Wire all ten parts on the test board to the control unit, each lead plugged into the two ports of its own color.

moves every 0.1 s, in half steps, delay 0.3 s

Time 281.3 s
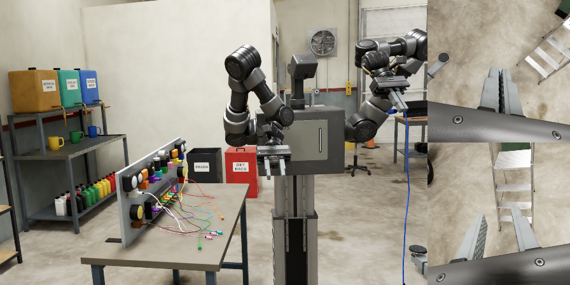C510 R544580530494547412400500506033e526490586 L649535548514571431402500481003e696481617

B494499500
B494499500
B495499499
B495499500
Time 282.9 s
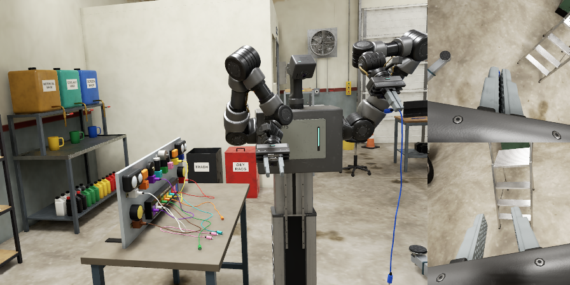C510 R545580538494547412400500507033e526490594 L650536556514571431402500481003e697481625

hold
hold
hold
B499499501
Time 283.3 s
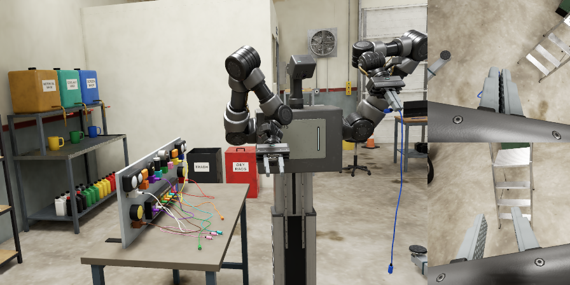C510 R545580539494548412400500506033e526490595 L650536557514571431402500480003e697481625

hold
B498499500
hold
B498499500
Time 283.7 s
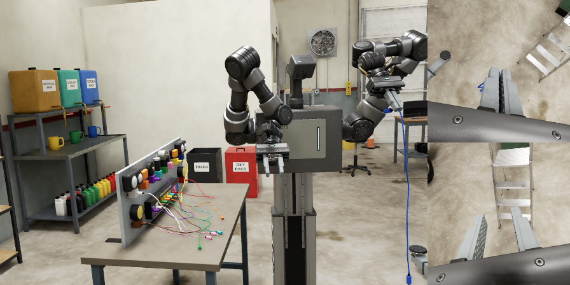C510 R545580539494548412400500507033e526490595 L650536557514571431402500481003e697481625

B498499500
B497499500
B497499499
B497499499
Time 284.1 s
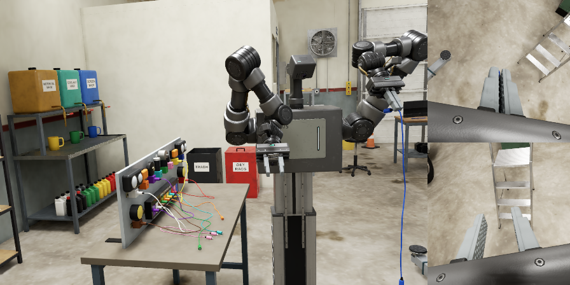C510 R545580540494547412400500506033e527490596 L650536558514571431402500480003e697481626

B496499499
B496499499
B495499499
B495499499
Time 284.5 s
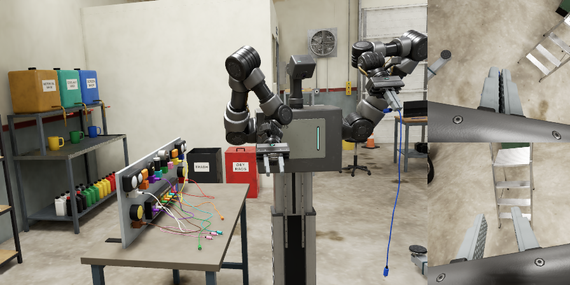C510 R545580541494548412400500506033e527490597 L650536559514571431402500480003e697481627

B495499500
B495499499
B495499499
B495499499
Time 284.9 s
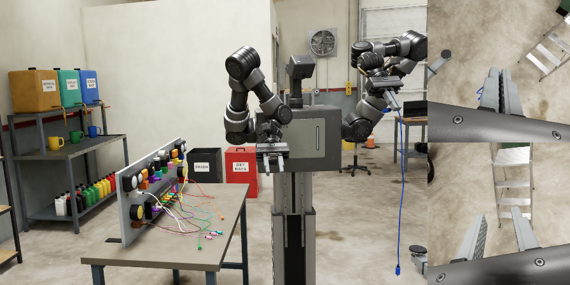C510 R545580542494548412400500506033e527490599 L650536561514571431402500480003e697481629

B495499500
B494499500
B494499500
B494499499
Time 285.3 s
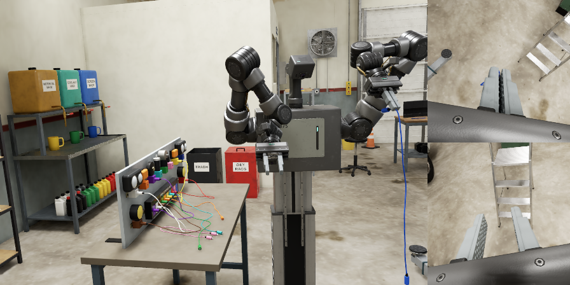C510 R545580545494547412400500506033e527490601 L650536563514571431402500480003e697481631

B494500499
B494500500
B494499500
B494499500
